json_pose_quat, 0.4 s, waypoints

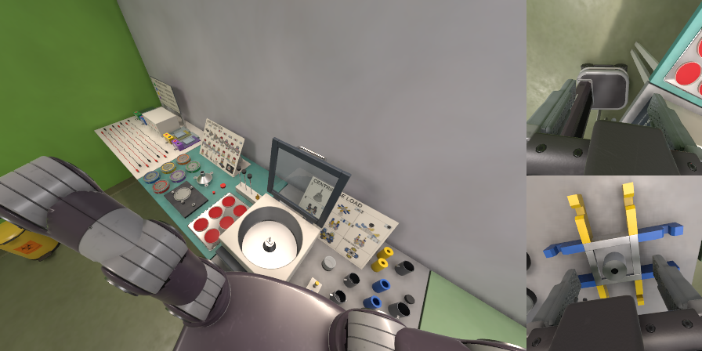R 48 -355 840, 0 1 -100, -38 -92 -1, 94. L 101 484 1067, 0 1 -100, 98 -18 0, 94. Base. Camera 16 20 1738, 66 18 -73, 26 -97 0
{"right": {"position": [0.048, -0.355, 0.840], "rotation": [0.004, -0.981, 0.196, -0.001], "gripper": 0.094}, "left": {"position": [0.101, 0.484, 1.067], "rotation": [0.004, -0.767, -0.641, -0.004], "gripper": 0.094}, "base": [0.000, 0.000, 0.000]}

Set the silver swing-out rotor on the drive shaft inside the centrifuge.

{"right": {"position": [0.048, -0.355, 0.837], "rotation": [0.003, -0.981, 0.196, 0.001]}}
